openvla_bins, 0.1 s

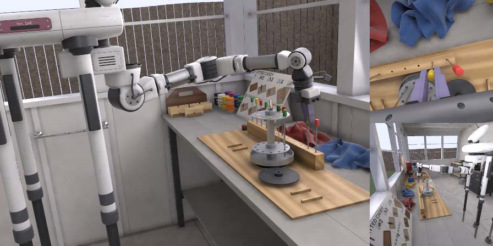R 451 -16 1259, 25 92 30, 28 23 -93, 13. Base. Camera 1376, -8 -96 -26

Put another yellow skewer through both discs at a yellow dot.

128 124 127 128 128 128 18 128 128 128
